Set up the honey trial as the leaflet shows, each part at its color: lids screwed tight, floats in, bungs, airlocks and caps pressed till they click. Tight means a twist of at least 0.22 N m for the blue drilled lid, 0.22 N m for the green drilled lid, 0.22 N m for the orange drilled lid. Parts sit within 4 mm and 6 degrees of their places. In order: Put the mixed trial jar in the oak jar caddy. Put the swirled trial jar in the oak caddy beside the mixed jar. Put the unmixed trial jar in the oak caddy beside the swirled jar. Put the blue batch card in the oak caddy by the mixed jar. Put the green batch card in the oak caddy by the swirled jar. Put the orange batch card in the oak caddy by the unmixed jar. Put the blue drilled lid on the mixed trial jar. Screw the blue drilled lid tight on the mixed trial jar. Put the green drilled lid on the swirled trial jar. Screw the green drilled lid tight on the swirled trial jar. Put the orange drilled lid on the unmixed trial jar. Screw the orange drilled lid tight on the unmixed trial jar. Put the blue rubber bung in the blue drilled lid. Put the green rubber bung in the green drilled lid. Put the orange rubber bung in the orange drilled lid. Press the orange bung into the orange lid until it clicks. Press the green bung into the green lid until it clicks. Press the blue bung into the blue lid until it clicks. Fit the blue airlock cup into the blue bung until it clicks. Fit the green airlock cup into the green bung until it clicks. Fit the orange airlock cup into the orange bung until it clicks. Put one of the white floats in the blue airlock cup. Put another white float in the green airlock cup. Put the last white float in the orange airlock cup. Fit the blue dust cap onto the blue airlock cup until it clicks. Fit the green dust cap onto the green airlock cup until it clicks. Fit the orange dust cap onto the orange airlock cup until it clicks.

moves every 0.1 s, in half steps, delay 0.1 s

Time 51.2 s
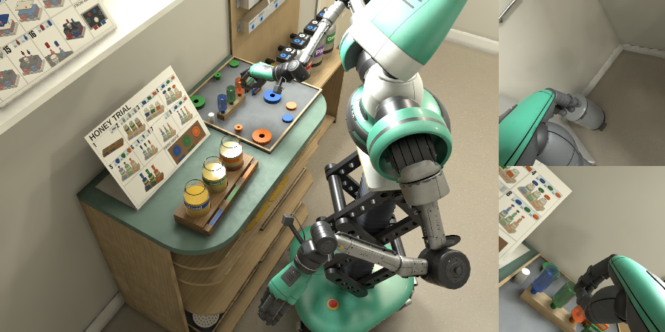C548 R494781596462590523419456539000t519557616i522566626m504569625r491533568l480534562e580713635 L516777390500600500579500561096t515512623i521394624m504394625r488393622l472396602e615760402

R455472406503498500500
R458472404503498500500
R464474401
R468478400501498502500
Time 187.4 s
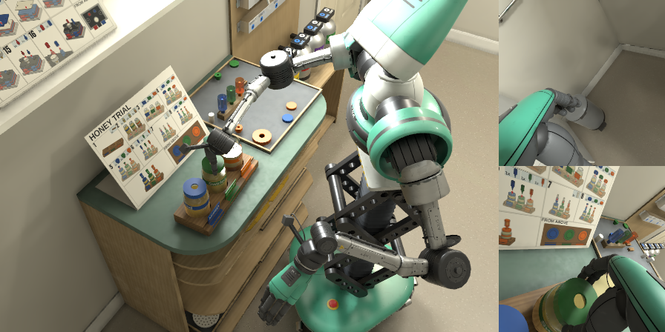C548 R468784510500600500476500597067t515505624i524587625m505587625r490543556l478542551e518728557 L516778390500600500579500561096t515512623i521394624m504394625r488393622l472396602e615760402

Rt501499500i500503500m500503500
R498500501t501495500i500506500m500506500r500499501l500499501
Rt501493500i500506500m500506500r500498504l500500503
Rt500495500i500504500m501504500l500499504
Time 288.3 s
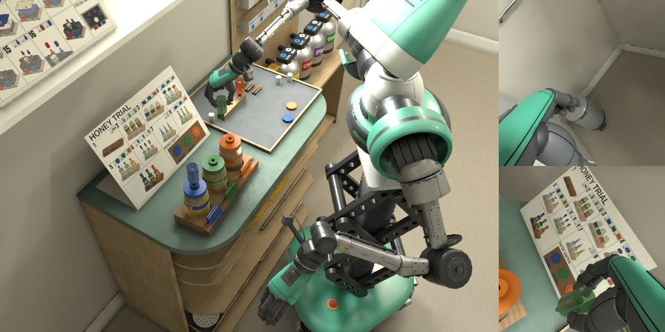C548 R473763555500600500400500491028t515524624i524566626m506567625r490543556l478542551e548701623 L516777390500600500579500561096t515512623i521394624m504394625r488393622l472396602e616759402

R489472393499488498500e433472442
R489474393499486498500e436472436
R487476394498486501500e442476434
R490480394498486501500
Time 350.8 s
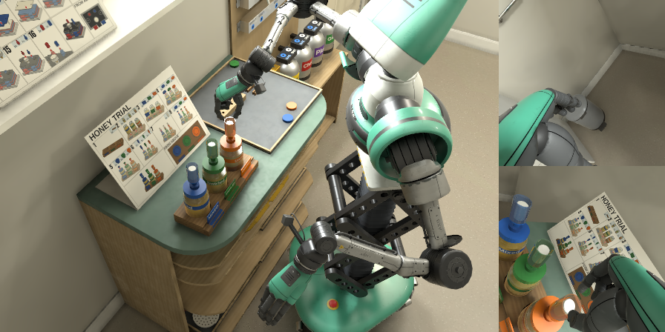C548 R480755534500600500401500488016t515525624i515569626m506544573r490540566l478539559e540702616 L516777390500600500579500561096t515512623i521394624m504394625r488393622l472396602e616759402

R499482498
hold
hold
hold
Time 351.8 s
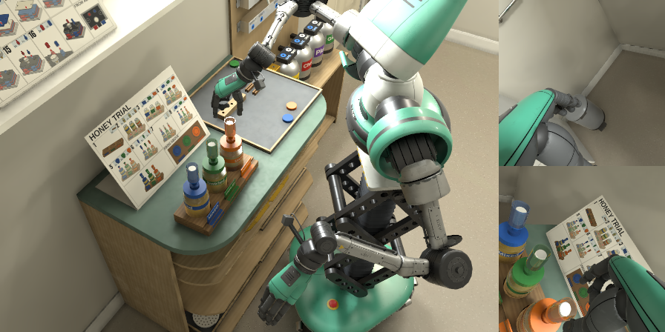C548 R480753534500600500401500488065t515500626i519595627m505566617r490540566l478539559e539701616 L516778390500600500579500561096t515512623i521394624m504394625r488393622l472396602e616759402

Rm502527502
Ri503503499m501511499
Rm500506500
hold
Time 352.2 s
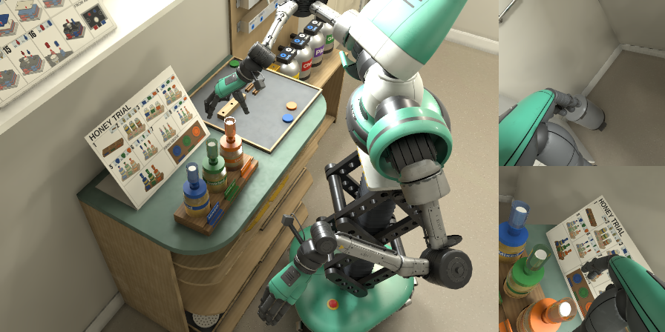C548 R480753534500600500401500488096t515488623i524606624m506605625r490540566l478539559e540701616 L516778390500600500579500561096t515512623i521394624m504394625r488393622l472396602e616759402

hold
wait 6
R505492514500498500500t500507501i500493501m500497500e515494511
R514488531500496500500t500513501i500487501m500491500e530494522
R523504554500490500500t500516501i500485501m500487500
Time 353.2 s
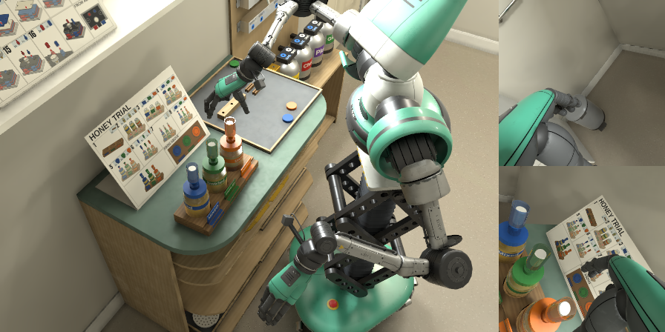C548 R481751536500600500401500487096t515491624i524602625m506604625r490540566l478539559e543700619 L515777390500600500579500561096t515512623i521394624m504394625r488393622l472396602e616759402

R533528574502482499500t500513500i500487500m500487500
R539544590500476500500t500512500i500488500m500488500
R544558599500474500500t500507500i500495500m500488500
R550564600500472500500t500505500i500496500m500495500
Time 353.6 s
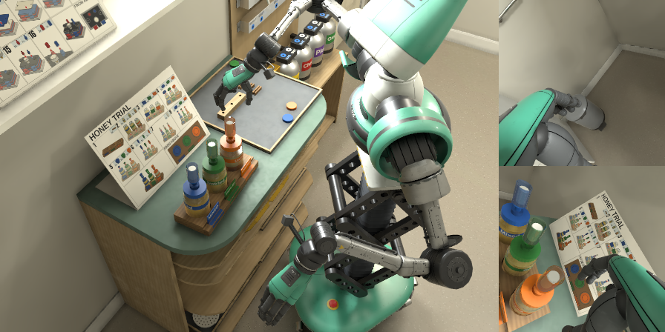C548 R488758552499600500404500473063t515509624i524584625m506588625r490540566l478539559e564707631 L516778390500600500579500561096t515512623i521394624m504394625r488393622l472396602e616759402

R556566594502472499500t500501500i500499500m500499500
R562568589502472499500t500508500i500495500m500498500r500500499
R568568584500472500500t500501500i500499500r500500501
R576566577500472500500t500508500i500496500m500496500r500500499e615510495
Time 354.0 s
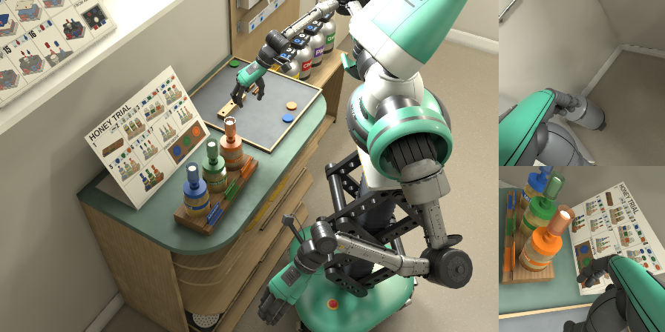C548 R501773573500600500412500453053t515514624i524581625m506583625r490540565l478539559e592712636 L516777390500600500579500561096t515512623i521394624m504394625r488393622l472396602e616759402

R583566571502472499500t500497500i500501500m500499500r500500501e606510487
R586568565502470499500
R587570560500470500500
R581580554500472500500e555498481
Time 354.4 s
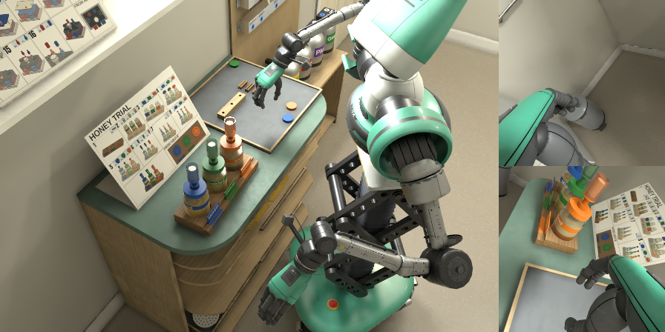C548 R519787588500600500423500436053t515513624i524581625m506581625r490540566l478539559e613712632 L516777390500600500579500561096t515512623i521394624m504394625r488393622l472396602e616759402

R571582547502474499500e535512485
R549574534502480499500e509512495
R527560519500488500500e491510502
R512540508e490508504
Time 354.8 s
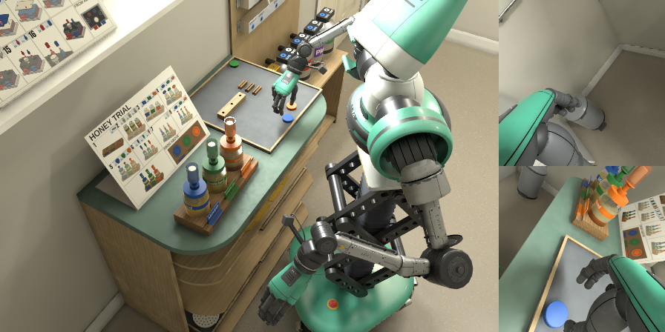C548 R532804596500600500435500424054t515512624i524581625m506582625r490540566l478539559e617714630 L516777390500600500579500561096t515512623i521394624m504394625r488393622l472396602e616759402

R505522503502498499500
R501510502
hold
hold
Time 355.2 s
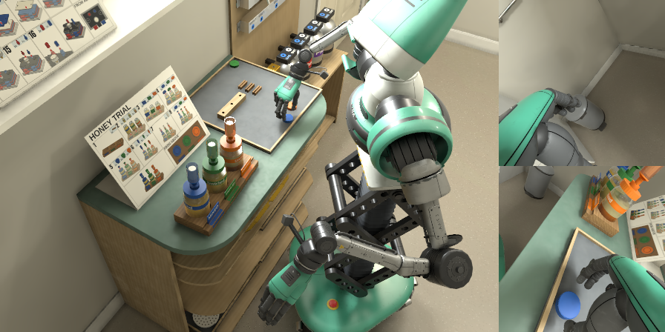C548 R534809597500600500436500423054t515512624i524581625m506582625r490540566l478539559e615715631 L516777390500600500579500561096t515512623i521394624m504394625r488393622l472396602e616759402

hold
R502512499e488494505
R502526499e477490510
R503530500e474492510
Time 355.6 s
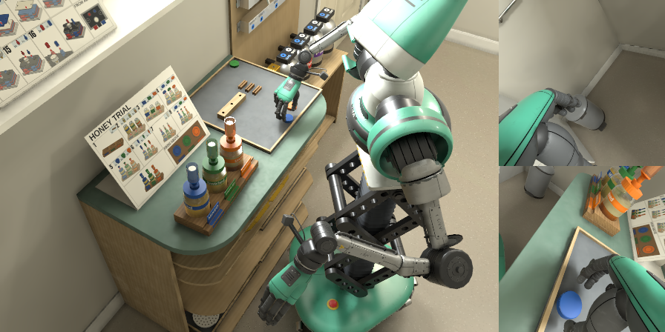C548 R534811597500600500436500423054t515512624i524581625m506582625r490540566l478539559e613714632 L516777390500600500579500561096t515512623i521394624m504394625r488393622l472396602e616759402

R501526502e480498507
R501514502e487498503
hold
hold
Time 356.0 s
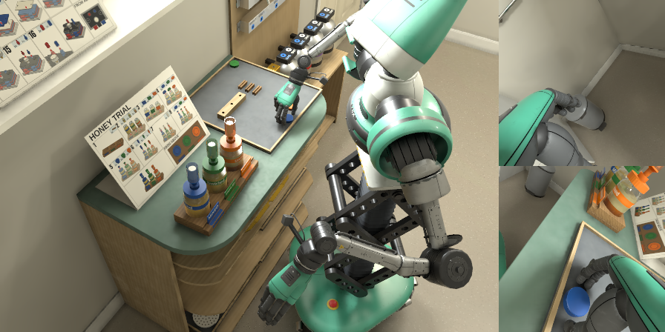C548 R534815597500600500436500423054t515512624i524582625m506582625r490540566l478539559e610713633 L516778390500600500579500561096t515512623i521394624m504394625r488393622l472396602e616759402

R500500500
hold
hold
R499500498
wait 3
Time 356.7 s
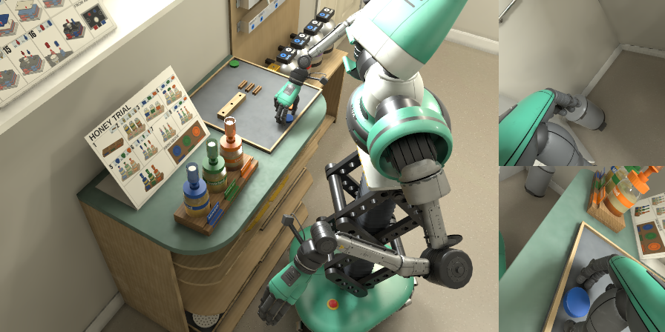C548 R534815597500600500436500423054t515512624i524582625m506582625r490540566l478539559e609713633 L516777390500600500579500561096t515512623i521394624m504394625r488393622l472396602e616759402

hold
Rt500506500i500494500m500495500
Rt500512500i500489500m500489500
Rt500512500i500488500m500488500
Rt500511500i500488500m500488500
Rt500501500i500499500m501500500
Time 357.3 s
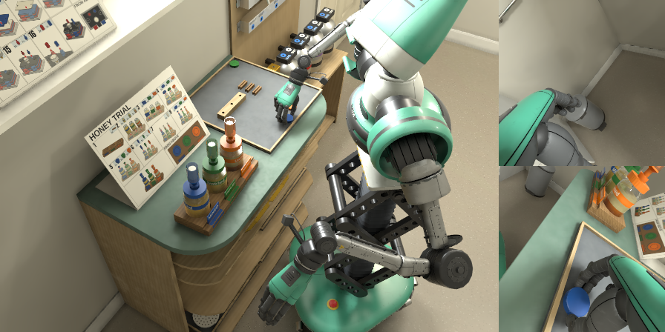C548 R534815597500600500436500423037t515520625i524571626m506571626r490540566l478539559e609713633 L516777390500600500579500561096t515512623i521394624m504394625r488393622l472396602e616759402

R500502500t501508498i499498499m500498498r500500498l501500499
Rt502516496i499496498m500496497r500500497l501500497
Rt502518496i499494499m500493498
Rt501517496i499491498m500491498r500500497
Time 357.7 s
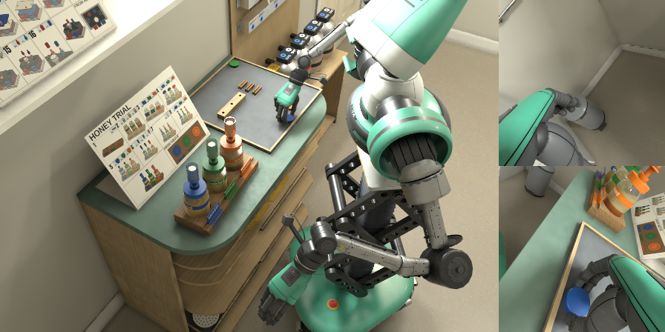C548 R534815597500600500436500423036t515522624i524572625m506572625r490540564l479539557e609713633 L516777390500600500579500561096t515512623i521394624m504394625r488393622l472396602e616759402

Rr500500497l500500498
Rl500500498
Rr500500497l500501498
hold
Rr500501497l500501498
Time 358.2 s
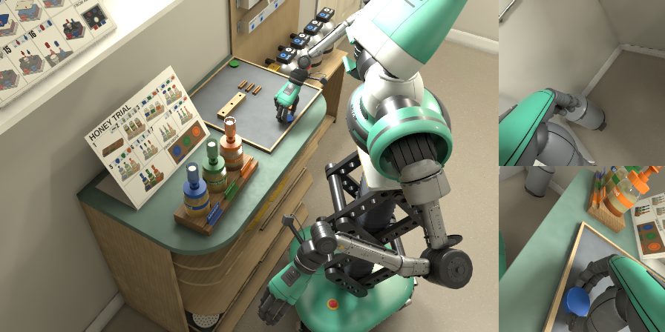C548 R534815597500600500436500423035t515521624i524572625m506572625r490540559l479541554e609713633 L516777390500600500579500561096t515512623i521394624m504394625r488393622l472396602e616759402

hold
hold
Rr500501498l500501498
hold
hold
Rr499501499
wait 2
R499482498
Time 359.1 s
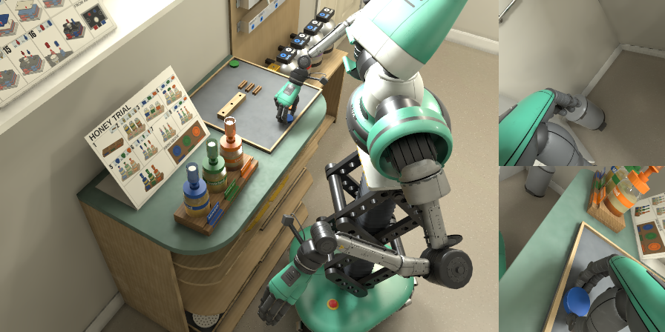C548 R534815597500600500436500423035t515521624i524572625m506572625r490542556l478542551e609713633 L516778390500600500579500561096t515512623i521394624m504394625r488393622l472396602e616759402

R496454495
R487428488
R476412476500502500500
R464410465500506500500
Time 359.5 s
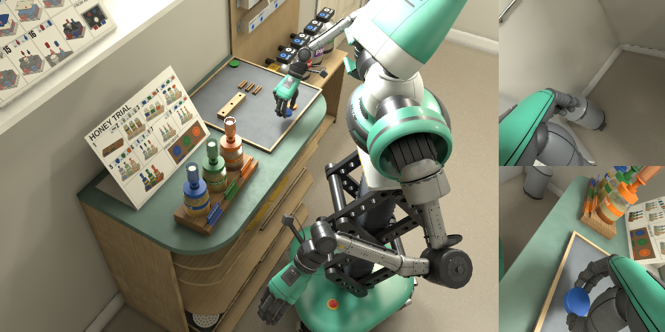C548 R531801594500600500436500424035t515521624i524571625m506572625r490542556l478542551e614710631 L516777390500600500579500561096t515512623i521394624m504394625r488393622l472396602e616759402

R455416457500506500500e490498504
R448422450499506498500
R444426445500508500500
R441432442500508500500
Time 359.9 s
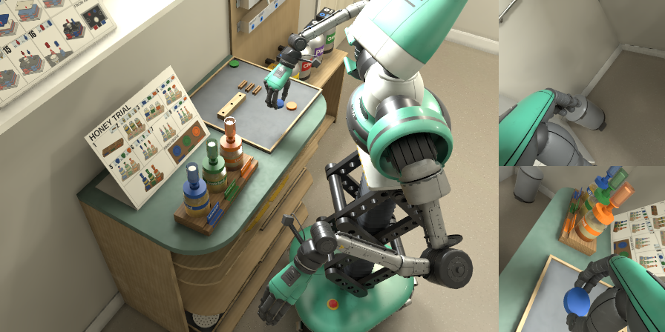C548 R520784584500600501432501427035t515521624i524571625m506572625r490542556l478542551e608709633 L516777390500600500579500561096t515512623i521394624m504394625r488393622l472396602e616759402

R439434439498508501500
R438438438498508501500
R436440436500508500500
R436444433500506500500
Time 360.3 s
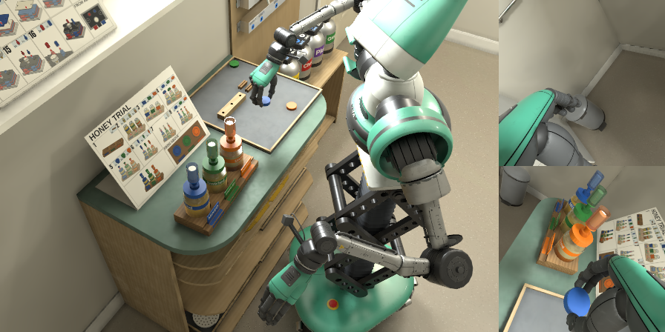C548 R507770570500600501428501431035t515521624i524571625m506572625r490542556l478542551e591710636 L516777390500600500579500561096t515512623i521394624m504394625r488393622l472396602e616759402

R438446432498506501500
R438450429498508501500
R438452426500508500500
R440458422500508500500e394484470
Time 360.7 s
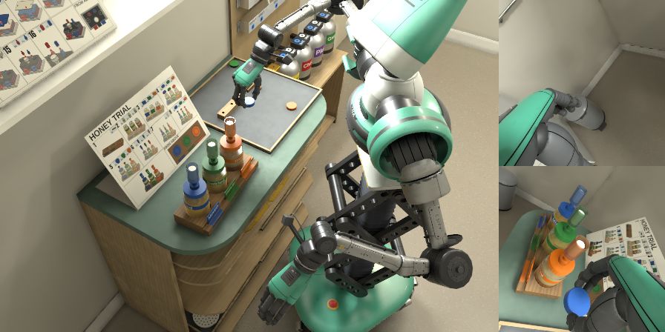C548 R493759555501600500424501435035t515521624i524571625m506572625r490542556l478542551e568710633 L516777390500600500579500561096t515512623i521394624m504394625r488393622l472396602e616759402

R442462418498506501500e402482461
R443468417500506503500e404484451 Le500500503
R446472414498508501500
R446480411500508500500
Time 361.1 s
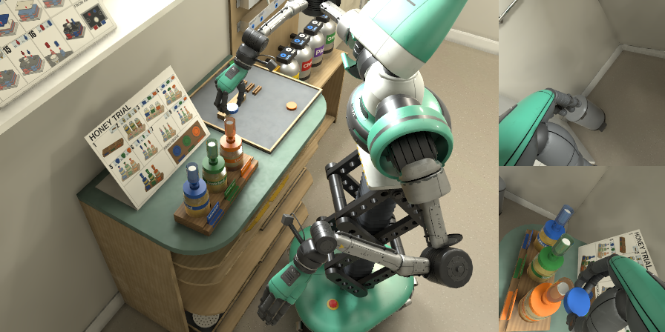C548 R481752537501600500421501439035t515521624i524571625m506572625r490542556l478542551e547706622 L516778390500600500579500561096t515512623i521394624m504394625r488393622l472396602e616759402

R447482409500506503500
R451490407500506503500
R454496405498508501500e433490420
R454500405500508500500e438486411
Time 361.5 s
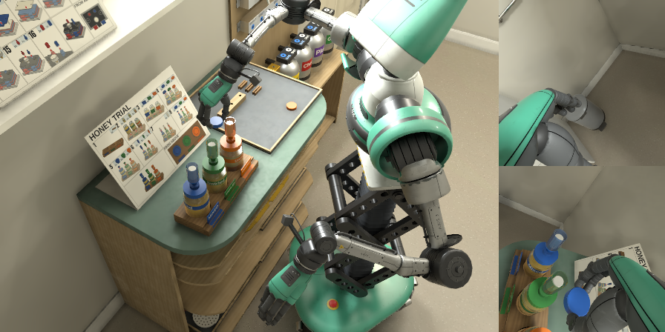C548 R469749516501600500418500443035t515521624i524571625m506572625r490542556l478542551e530704605 L516778390500600500579500561096t515512623i521394624m504394625r488393622l472396602e616759402

R454502405501508502500
R457504405500508503500
R457510405498506501500
R460514418498506501500
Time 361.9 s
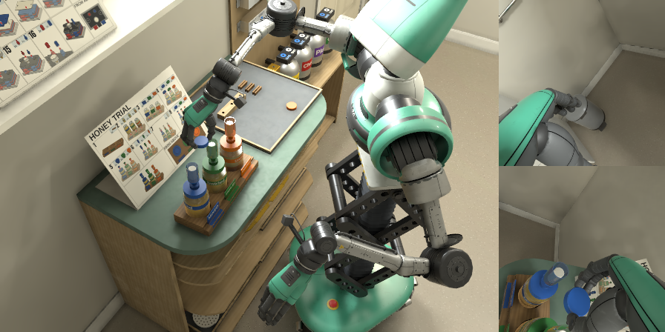C548 R460750495501600500415501448035t515521624i524571625m506572625r490542556l478542551e519703584 L516778390500600500579500561096t515512623i521394624m504394625r488393622l472396602e616759402

R469518437
R481518460500502503500
R490516482e497502481
R496512495t502516497i499492499r500501500
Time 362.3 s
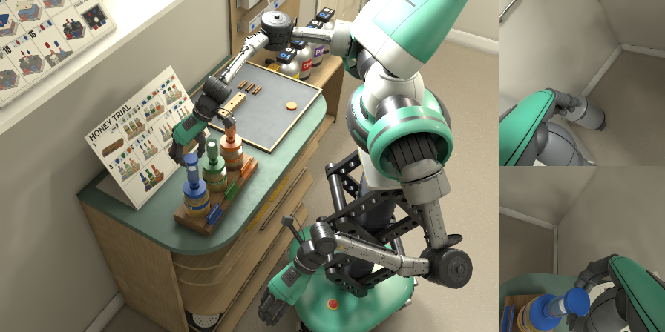C548 R455754485500600500414500450035t515521624i524571625m506572625r490542556l478542551e516704573 L516778390500600500579500561096t515512623i521394624m504394625r488393622l472396602e616759402

Rt501511498i499494499m499493498
hold
hold
Rm500494498
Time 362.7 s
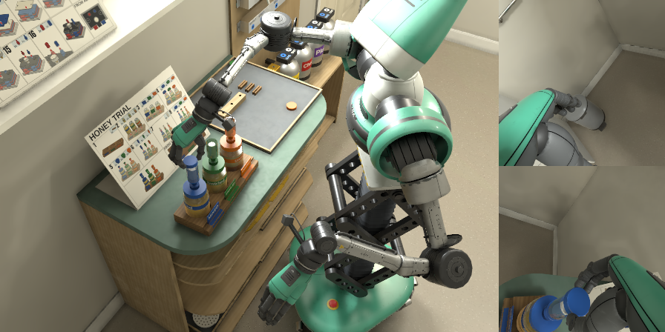C548 R455754485500600500414500450036t515521624i524571625m506572625r490543556l478542551e516704573 L516777390500600500579500561096t515512623i521394624m504394625r488393622l472396602e616759402

hold
hold
R501500502
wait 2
R501514502
